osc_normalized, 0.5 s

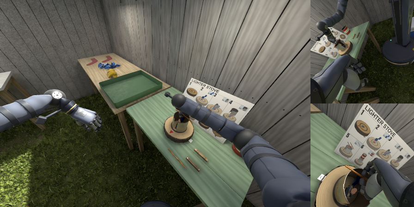R 584 -240 132, 1 0 -100, 53 -85 0, 2, tips 17 34 106, 19 57 107, 6 44 63, -10 43 56, -22 41 51. L 490 298 178, 1 3 -100, 23 97 3, 23, tips 15 -28 124, 21 -66 125, 4 -66 125, -12 -67 122, -27 -69 110. Base. Camera 134 -7 650, 75 -7 -65, -9 -100 0

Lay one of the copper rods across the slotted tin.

[-0.001, 0.004, 0.134, 0.000, 0.000, 0.000, 0.86, 0.000, 0.000, 0.000, -0.002, 0.013, 0.004, 0.000, -0.002, 0.051, 0.001, -0.004, 0.034, 0.006, -0.010, 0.042, 0.000, 0.000, 0.000, 0.000, 0.000, 0.000, 0.51, 0.000, 0.000, 0.000, 0.000, 0.000, 0.000, 0.000, 0.000, 0.000, 0.000, 0.000, 0.000, 0.000, 0.000, 0.000, 0.000, 0.000, 0.000]
